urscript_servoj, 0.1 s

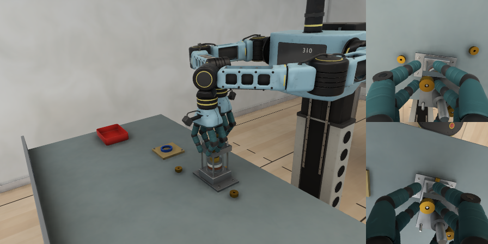R joints 89 22 -88 91 -92 91 146, 474 -37 143, 0 0 -100, -23 97 0, 16, tips 19 -16 131, 19 16 131, -19 19 132, -19 -19 131. L joints 89 7 -88 56 -92 91 -34, 570 29 143, 0 0 -100, 11 -99 0, 17, tips 19 17 131, 19 -17 131, -19 -19 131, -19 19 132. Torso joints 715. Base. Camera 1025 622 530, -49 -79 -37, -83 55 -6
servoj([1.5453, 0.3782, -1.5346, 1.5846, -1.5975, 1.5952, 2.5458]) # right
rq_move(218) # right
set_thumb([0.019, -0.016, 0.131]) # right
set_index([0.019, 0.016, 0.131]) # right
set_middle([-0.019, 0.019, 0.132]) # right
set_ring([-0.019, -0.019, 0.131]) # right
servoj([1.5567, 0.1153, -1.5366, 0.9737, -1.6083, 1.5864, -0.6012]) # left
rq_move(216) # left
set_thumb([0.019, 0.017, 0.131]) # left
set_index([0.019, -0.017, 0.131]) # left
set_middle([-0.019, -0.019, 0.131]) # left
set_ring([-0.019, 0.019, 0.132]) # left
set_torso([0.715])
set_base([0.000, 0.000, 0.0000])

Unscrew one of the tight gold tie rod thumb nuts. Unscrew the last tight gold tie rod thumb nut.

servoj([1.5453, 0.4014, -1.5358, 1.5815, -1.5953, 1.5939, 1.9087]) # right
rq_move(229) # right
set_thumb([0.019, -0.016, 0.132]) # right
set_index([0.019, 0.015, 0.131]) # right
set_middle([-0.019, 0.015, 0.131]) # right
set_ring([-0.019, -0.016, 0.131]) # right
servoj([1.5520, 0.1655, -1.5322, 1.0368, -1.6112, 1.5927, 0.0660]) # left
rq_move(244) # left
set_thumb([0.019, 0.011, 0.128]) # left
set_index([0.019, -0.007, 0.127]) # left
set_middle([-0.019, -0.007, 0.127]) # left
set_ring([-0.019, 0.006, 0.127]) # left
set_base([0.000, 0.000, 0.0001])
